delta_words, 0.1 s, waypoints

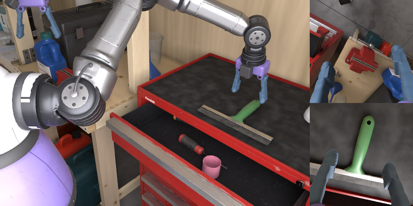R 295 471 786, 12 98 13, 73 0 -68, 80. L -357 314 875, 0 100 0, -100 0 1, 100. Camera 562, 0 55 84, 100 0 0

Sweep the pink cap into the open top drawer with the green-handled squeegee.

R up 32 tipaway 0 L right 0
